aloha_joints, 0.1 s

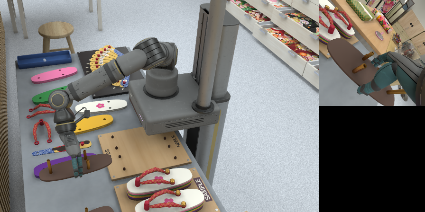R joints 114 -57 124 87 91 72 -110, 454 326 124, 1 2 -100, -5 100 2, 68, tips 13 0 105, 18 80 106, 3 81 106. Torso joints 590. Base. Camera 495 1179 984, -28 -75 -60, -95 31 5
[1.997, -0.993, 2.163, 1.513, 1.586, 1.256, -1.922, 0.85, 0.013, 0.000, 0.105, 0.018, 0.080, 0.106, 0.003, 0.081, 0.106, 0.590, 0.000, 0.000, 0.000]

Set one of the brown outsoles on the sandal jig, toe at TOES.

[1.869, -0.848, 2.092, 1.838, 1.572, 1.234, -2.062, 0.67, 0.013, 0.005, 0.105, 0.018, 0.077, 0.106, 0.003, 0.079, 0.106, 0.590, 0.000, 0.000, 0.000]
